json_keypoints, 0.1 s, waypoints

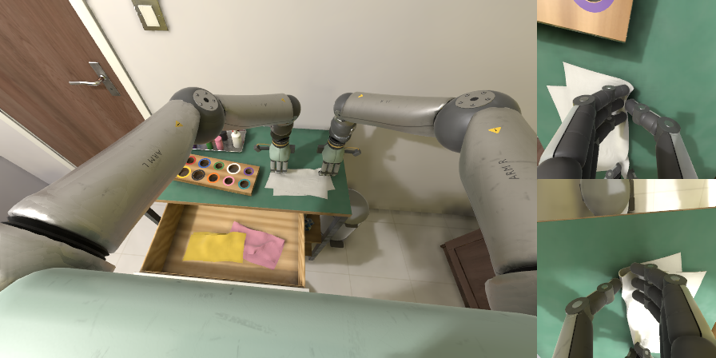R 642 -185 826, 0 0 -100, -100 -1 0, 13, tips 0 -16 145, 23 14 147, 0 15 146, -23 15 146. L 634 7 825, 0 -1 -100, 100 -1 0, 0, tips 0 7 144, 23 -6 145, 0 -11 147, -23 -5 145. Base. Head 5 56. Camera 128 5 1492, 55 5 -83, 9 -100 0
{"right": {"points": [642.0, -185.4, 946.1, 658.8, -185.3, 826.1, 625.6, -185.6, 826.1], "thumb": [0.0, -16.3, 144.7], "index": [23.0, 14.4, 146.6], "middle": [0.0, 14.6, 146.5], "ring": [-23.0, 14.6, 146.3]}, "left": {"points": [633.7, 8.0, 944.9, 644.2, 6.9, 825.0, 623.9, 7.0, 824.9], "thumb": [0.0, 6.8, 143.6], "index": [23.0, -5.5, 144.8], "middle": [0.0, -11.1, 147.2], "ring": [-23.0, -5.1, 145.5]}, "base": [0.0, 0.0, 0.000], "head": [0.088, 0.977]}

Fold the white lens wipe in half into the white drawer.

{"right": {"points": [646.9, -185.3, 946.2, 668.5, -185.2, 826.3, 625.8, -185.7, 826.2], "thumb": [0.0, -20.9, 144.8], "index": [23.0, 19.1, 146.7], "middle": [0.0, 18.2, 146.5], "ring": [-23.0, 18.2, 146.3]}, "left": {"points": [635.0, 8.3, 944.9, 644.3, 6.8, 824.9, 623.8, 7.1, 825.0], "thumb": [0.0, 2.1, 141.6], "index": [23.0, -6.7, 145.6], "middle": [0.0, -5.0, 145.1], "ring": [-23.0, -5.0, 145.0]}, "base": [0.0, -0.6, 0.000], "head": [0.079, 0.975]}
